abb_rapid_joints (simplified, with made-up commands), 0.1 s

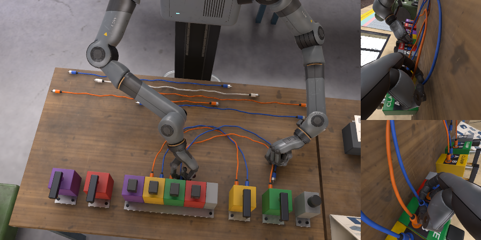R joints 49 32 -69 87 24 -44 -22, 669 -10 40, 68 -27 -68, 15 96 -24, 0, tips 13 36 107, 25 56 109, 6 45 63, -14 42 56. L joints -1 47 -8 76 -63 47 45, 571 342 15, 69 -6 -72, -15 96 -22, 0, tips 17 -38 108, 24 -51 109, 6 -45 64, -14 -42 56. Torso joints 709. Base. Camera 992 -3 1234, -43 -2 -90, -10 99 2
T_ROB_R: MoveAbsJ [49.1,32.4,-68.6,87.4,23.8,-43.7,-22.2], v10, fine, tool0;
T_ROB_R: g_MoveTo 0.0;
T_ROB_R: Set_thumb [13.0,36.1,106.9];
T_ROB_R: Set_index [24.8,56.2,109.4];
T_ROB_R: Set_middle [5.6,45.2,63.4];
T_ROB_R: Set_ring [-13.5,42.5,56.0];
T_ROB_L: MoveAbsJ [-0.7,46.8,-8.4,76.4,-62.7,46.7,45.4], v10, fine, tool0;
T_ROB_L: g_MoveTo 0.0;
T_ROB_L: Set_thumb [16.9,-38.3,107.9];
T_ROB_L: Set_index [24.3,-51.1,109.3];
T_ROB_L: Set_middle [5.6,-44.5,63.7];
T_ROB_L: Set_ring [-13.5,-42.3,56.5];
Set_torso [709.5];
Set_base [0.0,0.0,0.0];

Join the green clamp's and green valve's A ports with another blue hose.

T_ROB_R: MoveAbsJ [48.8,32.7,-68.6,88.2,23.5,-43.9,-21.9], v40, fine, tool0;
T_ROB_R: Set_thumb [27.4,65.3,84.8];
T_ROB_R: Set_index [23.7,26.1,80.2];
T_ROB_R: Set_middle [5.6,45.2,63.5];
T_ROB_L: MoveAbsJ [-4.7,47.0,-5.1,78.6,-62.6,48.3,44.5], v200, fine, tool0;
T_ROB_L: Set_thumb [18.0,-43.6,104.9];
T_ROB_L: Set_index [24.3,-45.0,105.3];
T_ROB_L: Set_middle [5.6,-44.9,63.2];
T_ROB_L: Set_ring [-13.3,-42.1,56.7];
Set_base [0.1,0.0,0.0];
